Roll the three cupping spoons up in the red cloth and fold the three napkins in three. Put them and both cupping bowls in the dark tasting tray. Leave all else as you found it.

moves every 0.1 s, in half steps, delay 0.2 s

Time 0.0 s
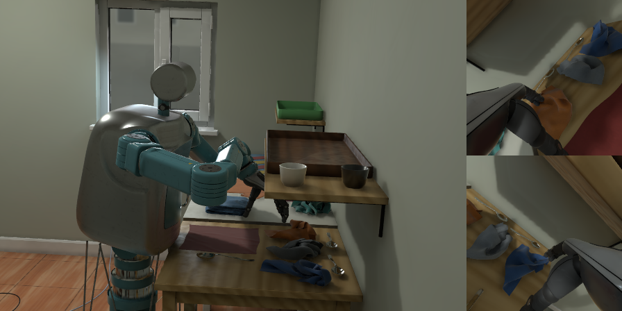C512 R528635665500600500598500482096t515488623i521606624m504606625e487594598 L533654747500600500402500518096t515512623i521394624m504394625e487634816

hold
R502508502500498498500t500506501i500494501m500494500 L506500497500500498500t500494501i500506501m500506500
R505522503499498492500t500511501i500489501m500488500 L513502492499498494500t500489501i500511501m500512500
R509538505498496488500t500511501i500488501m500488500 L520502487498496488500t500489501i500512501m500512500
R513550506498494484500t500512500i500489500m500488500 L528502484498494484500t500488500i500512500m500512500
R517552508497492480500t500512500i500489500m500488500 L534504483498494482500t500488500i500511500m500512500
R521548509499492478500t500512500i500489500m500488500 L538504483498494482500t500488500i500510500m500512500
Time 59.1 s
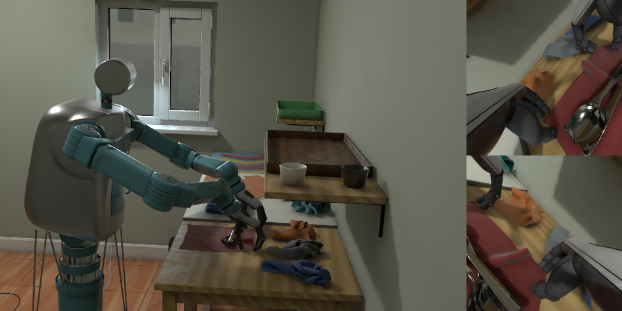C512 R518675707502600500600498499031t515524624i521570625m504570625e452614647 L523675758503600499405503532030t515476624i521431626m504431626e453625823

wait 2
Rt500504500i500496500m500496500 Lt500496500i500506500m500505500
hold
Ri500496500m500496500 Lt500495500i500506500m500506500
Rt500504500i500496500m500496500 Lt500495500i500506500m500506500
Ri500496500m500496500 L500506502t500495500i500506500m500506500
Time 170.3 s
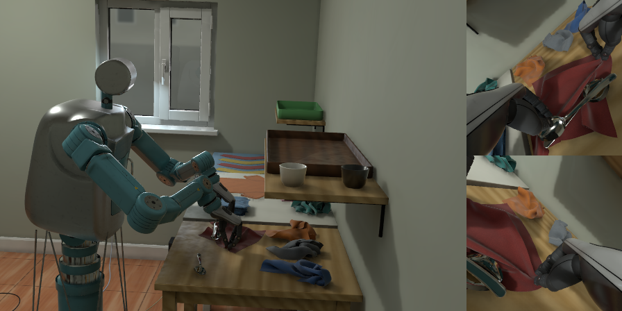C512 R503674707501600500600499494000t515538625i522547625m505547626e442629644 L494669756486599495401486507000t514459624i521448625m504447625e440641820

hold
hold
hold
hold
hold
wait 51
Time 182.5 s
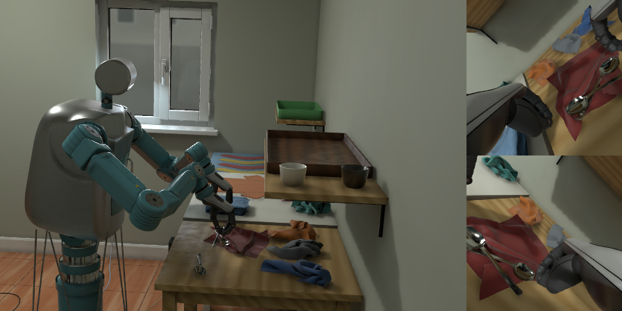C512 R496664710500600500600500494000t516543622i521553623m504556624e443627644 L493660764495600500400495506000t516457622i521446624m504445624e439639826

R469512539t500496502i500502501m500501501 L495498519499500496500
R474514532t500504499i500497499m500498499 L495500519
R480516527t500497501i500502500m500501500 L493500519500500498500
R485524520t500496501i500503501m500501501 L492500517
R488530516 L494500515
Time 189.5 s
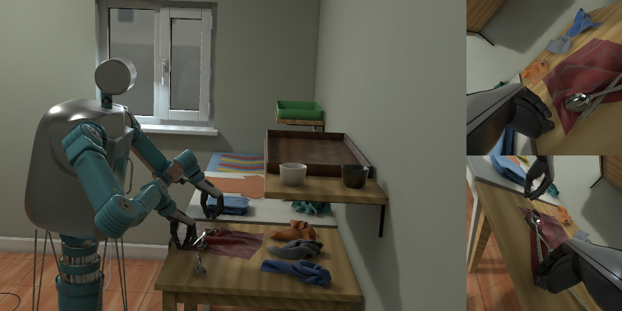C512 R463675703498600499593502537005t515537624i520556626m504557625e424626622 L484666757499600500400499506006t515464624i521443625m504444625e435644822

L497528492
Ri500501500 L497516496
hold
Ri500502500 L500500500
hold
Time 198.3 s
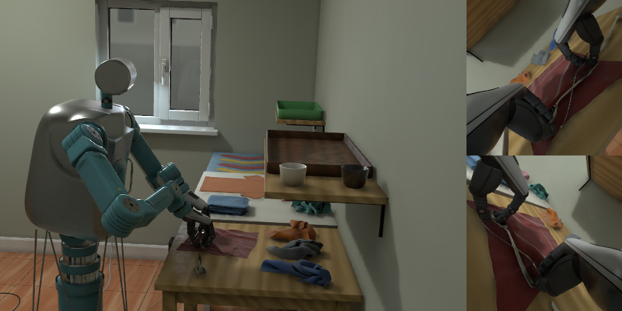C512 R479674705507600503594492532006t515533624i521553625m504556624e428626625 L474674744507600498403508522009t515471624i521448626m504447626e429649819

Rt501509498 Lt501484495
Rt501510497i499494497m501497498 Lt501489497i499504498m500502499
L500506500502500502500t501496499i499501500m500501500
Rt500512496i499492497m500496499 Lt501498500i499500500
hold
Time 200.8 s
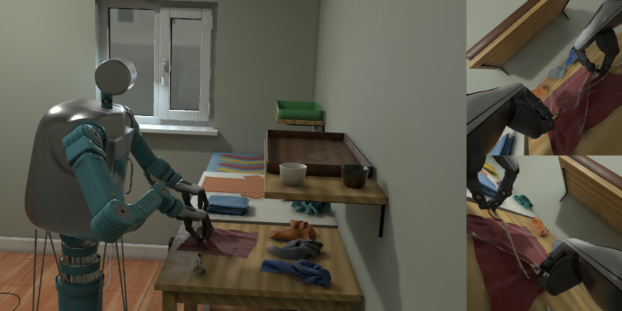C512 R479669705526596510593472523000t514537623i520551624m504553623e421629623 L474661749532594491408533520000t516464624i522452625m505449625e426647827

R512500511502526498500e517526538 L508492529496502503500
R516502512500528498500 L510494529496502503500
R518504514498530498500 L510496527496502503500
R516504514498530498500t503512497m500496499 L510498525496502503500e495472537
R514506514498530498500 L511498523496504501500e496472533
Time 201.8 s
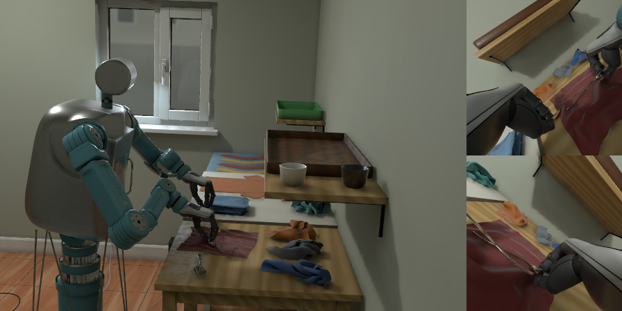C512 R486670710531595498592470475000t515537624i522550625m504552624e428643646 L480657761527595482407530522000t516464624i522452625m505450625e424636844

R500512500
Lt503483494i498511495m500506497
hold
hold
Rt501508497i499496498m500498498 Li496512495
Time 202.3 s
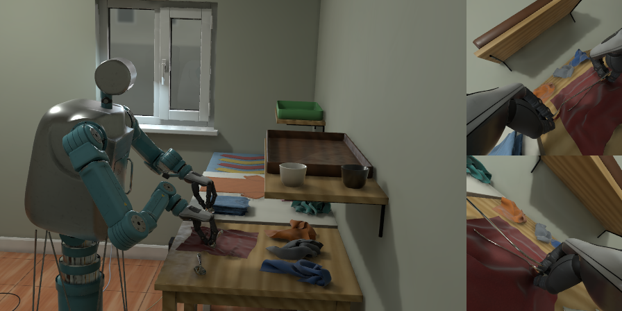C512 R486673710532595497591468472000t515536624i522549625m504552625e428645648 L481657762527594482407531521000t516464624i523452625m505450625e424636845

Rt500501500i500501500m500499500
Rt500499500m500501500 Li494512494
Rt500499500i500501500m500502500
Rt500499500i500502500m500503500
Rt500498500i500503500m500503500
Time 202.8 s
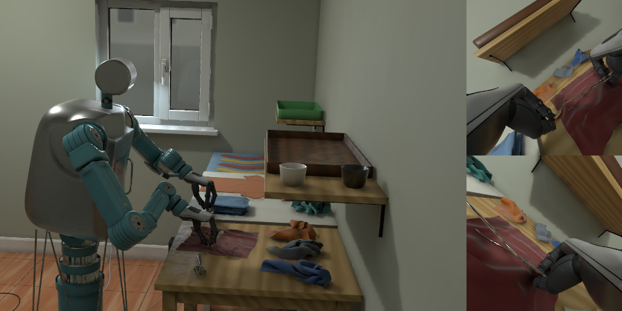C512 R486673710532595497591469473003t515534625i522551625m504553625e428645648 L481657762527595482407531521000t517466625i525455624m504450625e424636845

Rt500492499i500513500m500510500
Rt500491500i500515501m500512501
Rt500494500i499512501
Rt500499500i499505500
Rm500502500
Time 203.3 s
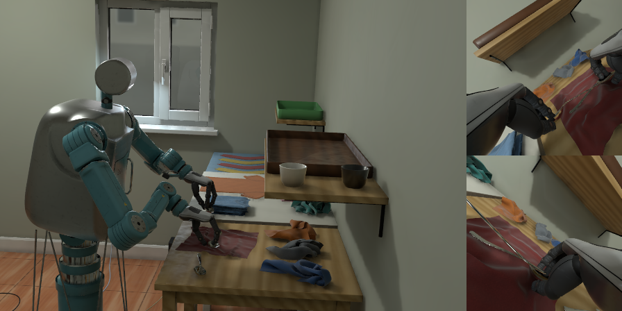C512 R486673710532595497591469473023t515526624i522564625m504564625e427645648 L481657762527595482407531521000t517466625i525455624m504450625e424636845

hold
Lt503481493m500507496
hold
hold
R500484500501500504500 L502500498
R502468498501498506500e515486494 L502500498500502500500
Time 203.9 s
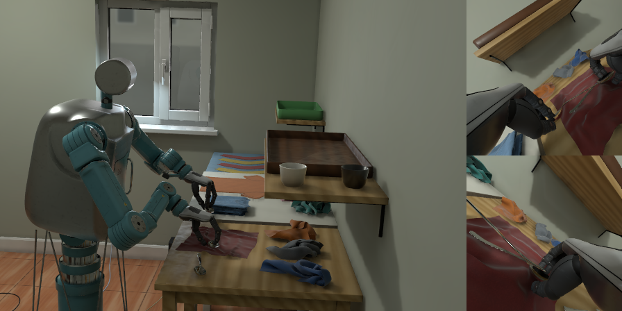C512 R486673710532595497591469473026t515526624i522567625m504567625e428645648 L481657762527595482407531521000t517466625i525455624m504450625e424636845

R501462494501494506500 L501500494
R500468484501492508500 L503500490
R498478468501490510500 L503504481
R495484452499488508500 L503506475
R491488437499488508500 L504508471
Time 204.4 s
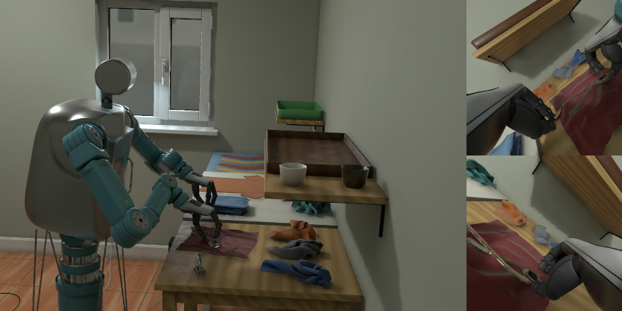C512 R485666709527596498593473476026t515526624i522567625m504567625e430641646 L481657760527595481407531522000t517466625i525455624m504450625e425636843

R488492427499488508500e469460420 L504510469
R487494423499488508500e462452416 L504512467
R488496425499490506500e459448421 L504512469
R488498429499490506500 L505510475
R491500433499490508500 L503510479
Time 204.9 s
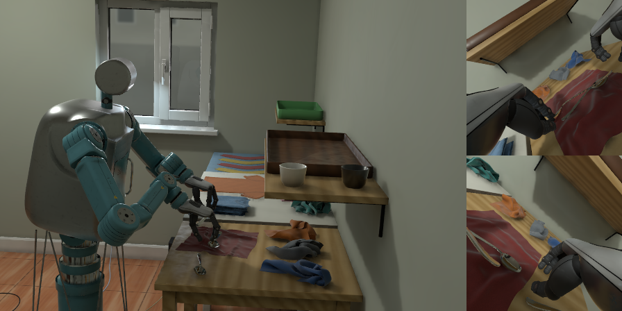C512 R483664692520598500597480486026t515526624i522567625m504567625e423633627 L482660753527595482407531522000t517466625i525455624m504450625e427641836

R491502437499490508500 L503510479
R491502439499490506500 L503512481
R489502437499492506500 L504512483t504480493
R489504437499492506500 L502512484
R491506439499492506500 L502512486
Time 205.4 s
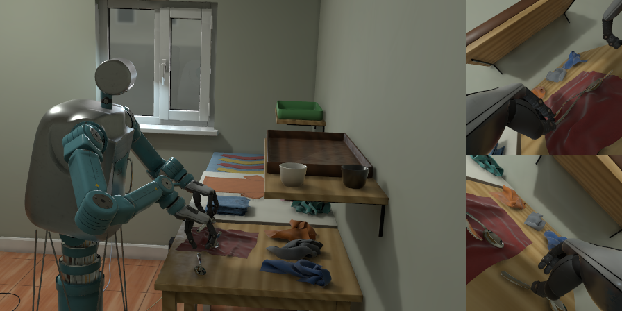C512 R480664675514599501599486495026t515526624i522567625m504567625e411619612 L483663747527595482407531522000t517466625i525455624m504450625e429644830

R492506443501492506500 L502510488
R493506448501492504500 L503510490
R494506454499494504500 L501508492
R495506466499496504500 L501506494
R497504476500496502500 L501504496
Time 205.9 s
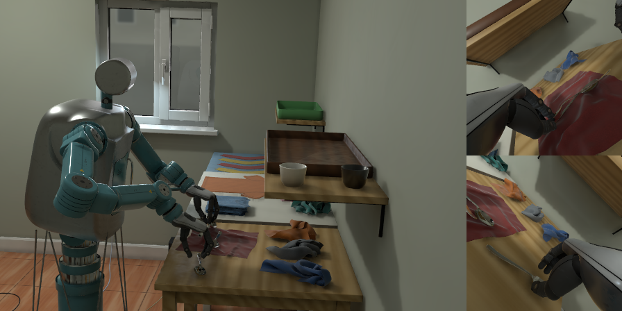C512 R477665661509600501600491502026t515526624i522567625m504567625e401605604 L484665744527595482407531522000t518466625i525454624m504450625e429646827

R498502486
hold
hold
hold
R508510497500498500500 L498508502498492498500e496502499
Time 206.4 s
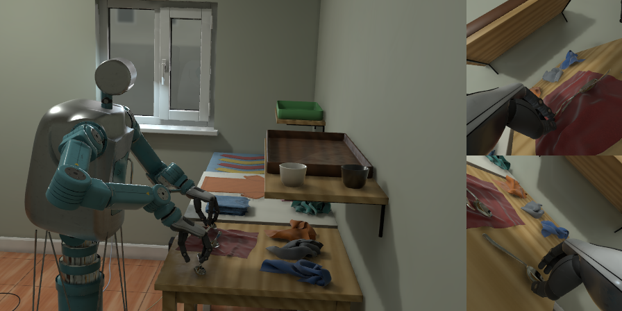C512 R476666654507600501600493506026t515526624i522567625m504567625e398600602 L484667742527595482407531522000t518466625i525454624m504450625e429647826

R515520494500496500500 L496516503495486497500
R513526494498494500500 L494520501494484497500
R508528497 L494520501494484497500
R504528497500498500500 L496520501
R502528500 L498520500
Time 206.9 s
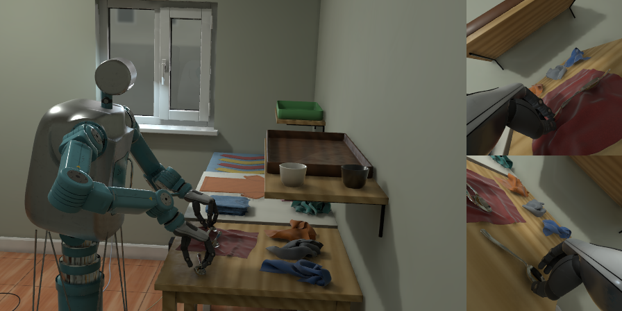C512 R478669653507600501599493508026t515526624i522567625m504567625e399602603 L484669743530594481407533514000t518466625i525454624m504450625e426648825

R500518500 L498512500
R500506500 Lt499480493i495507497m501506498
hold
hold
Li497510496m500507497
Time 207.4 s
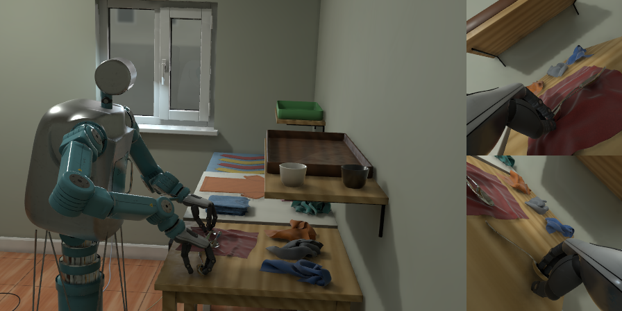C512 R479674653507600501599493509026t515526624i522567625m504567625e399605604 L483673743532593481406534510000t518465625i525454624m504451625e423650824

hold
Rt500505500i500496500m500495500 L502502500t501483494i498507496m500504497
R502500500 Lt500493497i499496500m500495499
R504500499t500505500i500496500m500495500 Lt499504499i499485501m500486500
Rt500504500i500496500m500496500 Lt499509500i500484501
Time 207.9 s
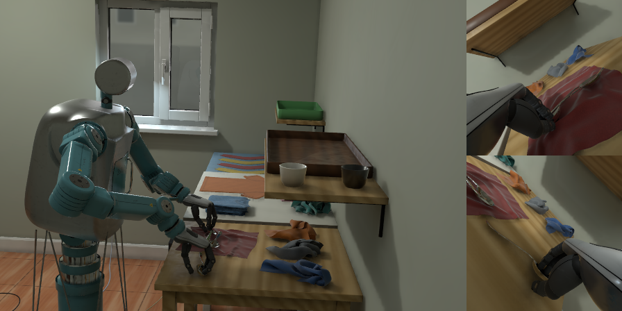C512 R479674653507600501599493509021t515528624i522565625m504565625e399605604 L483673743532593481406534510000t516465625i522453625m504450625e423650824

R504500499t500504500i500496500m500496500 Lt499511501i499484500m500487500
Rt500504500i500496500m500496500 L500498500t500506501i499492500m500493500
R502500502t500504500i500496500m500501500
R502500502i500496500 L500498500
Rt500499500
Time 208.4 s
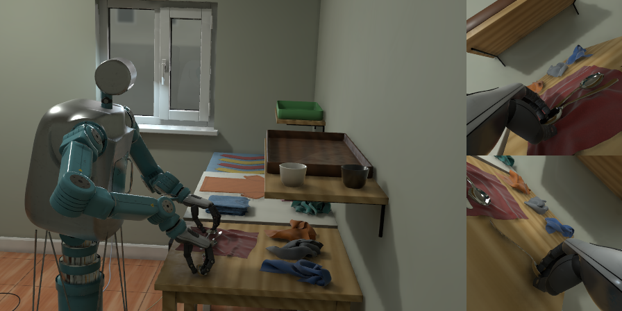C512 R480674653507600501599493509010t515534624i521559625m504559625e400606604 L483673743531593481406534510025t515473624i521433625m504434625e423650824

R502500500t500506498i499497499m500497500
Rt501514496i499493497m500494499
Rt502518494i499491496m500493498
Ri499491496
Ri499490496m501494497
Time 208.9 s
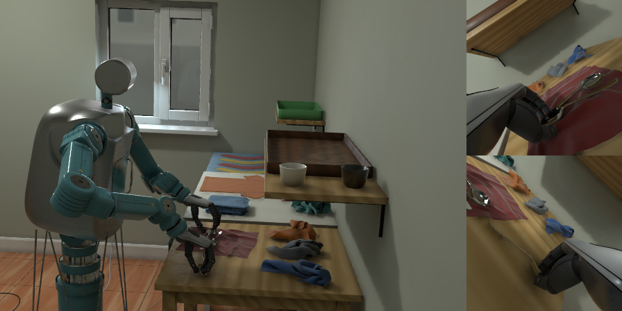C512 R480674653507600501599493509004t515538624i521556625m504558625e400606604 L483673743531593481406534510026t515474625i521433625m504433625e423650824

Rt501513495
hold
hold
R496492499501500496500 L500488500502502502500
R496480499505502489500 L502474500505504503500
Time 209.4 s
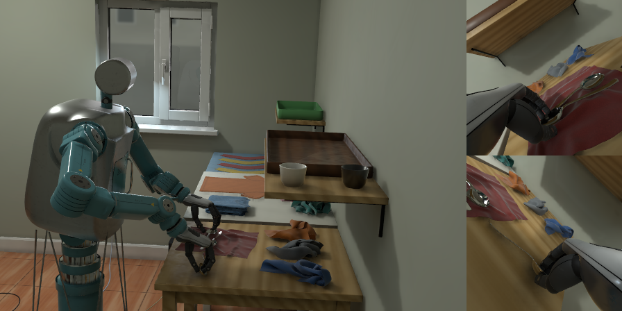C512 R480674653507600501599493509002t515539623i520556625m505557624e400606604 L483673743531593481406534510026t515474625i521433625m504433625e423650824

R496470499506504483500 L502464500505508507500
R496468501507504479500 L500464502507512507500
R499472508506504483500 L499468508509518507500
R501478520505504489500 L496474515509524507500
R505484534503506492500 L491480523511528507500
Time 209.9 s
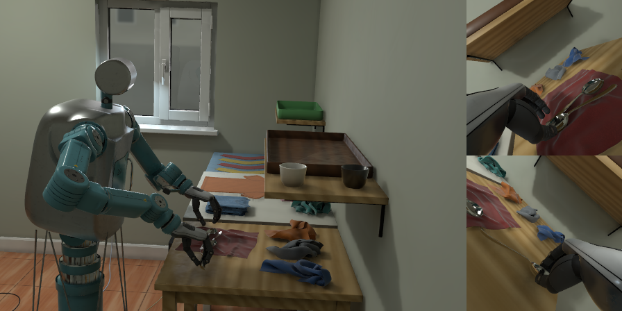C512 R480668653519598504598481507000t515541623i520554624m505556624e396601602 L483666743527595483406530516026t515474625i521433625m504433625e428648824

R504486546503508492500 L488482530511530507500e517456552
R505488554503508492500 L484484532511530507500
R508492557501506492500e531550520 L484488532511530507500
R508494559501506492500 L484492530509530507500
R508496559503506492500 L485492526509528507500
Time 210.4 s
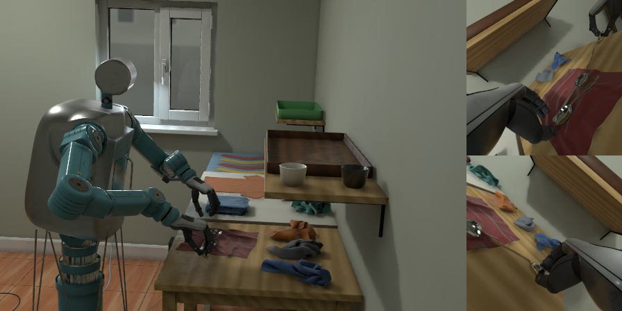C512 R481664664528596506596472500000t515541623i520554624m505556624e398607604 L480661750517598488413521544026t515474625i521433625m504433625e433638835

R504498556503506494500 L487496520509528507500
R503500550501506496500 L490498514509530505500
R505500548499506496500 L491500511507532505500
R507500550 L491500511507532505500
R507500550502504498500 L491500509505530505500
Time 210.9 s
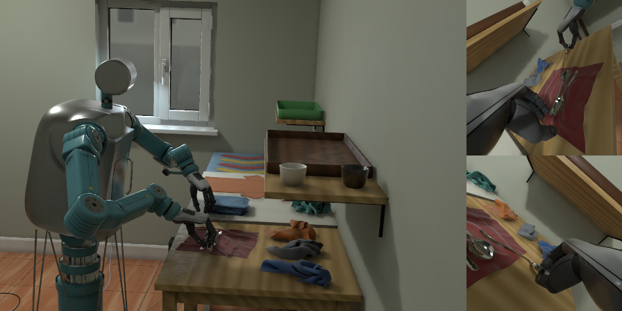C512 R483663678534594505594466494000t515541623i520554624m505556624e406622612 L476659756510599492427512567026t515474625i521433625m504433625e433629845

R505502548502504498500e530538540 L491502509505530503500
R503502548502504498500e528534543 L493502507506530503500
R505502548500504498500e526534545 L495502507507530505500
R504502544500504498500e524532545 L495502505505528505500
R504504542500504498500 L494504503505526503500
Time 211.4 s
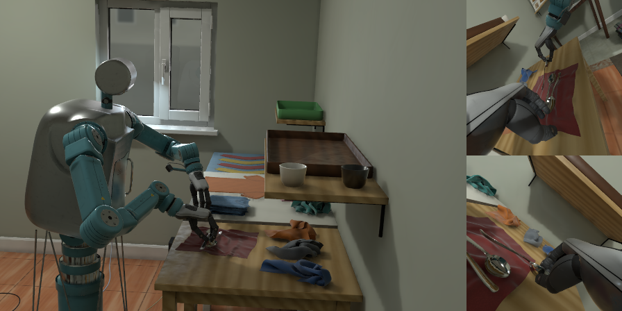C512 R485663691536593505593464490000t515541623i520554624m505556624e414633622 L474660758504600496448506585026t515474625i521433625m504433625e435622849

R503504536502504498500 L496502503505524503500
R502502530 L496502501505520503500
R501502522500502500500 L496502501502514502500
R500502518500502500500 L496502501502510502500
L500502500
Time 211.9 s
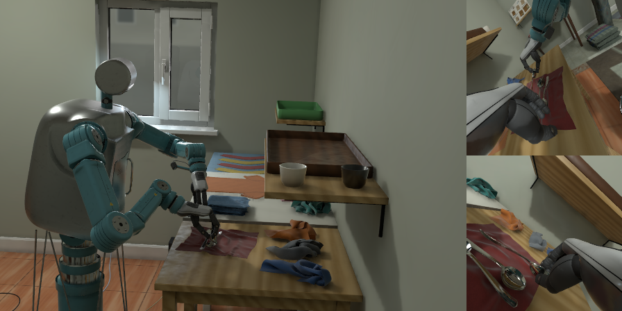C512 R486664700538593504592463487000t515541623i520554624m505556624e419640633 L473660759501600500468501595026t515474625i521433625m504433625e437619848

hold
hold
R500500500t502510497
hold
R499502504500500498500
R496502513497504492500 L500500500500502500500
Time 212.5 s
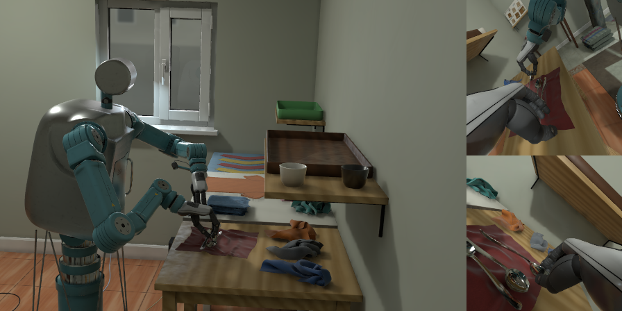C512 R486664702538593504592463487000t515540623i520554624m505556624e419642635 L472661759500600500471500596026t515474625i521433625m504433625e438619848

R493502519496506488500t501511496i500491497
R491504521494506485500
R489506522494506485500
R491508521494508483500
R493510519494508483500
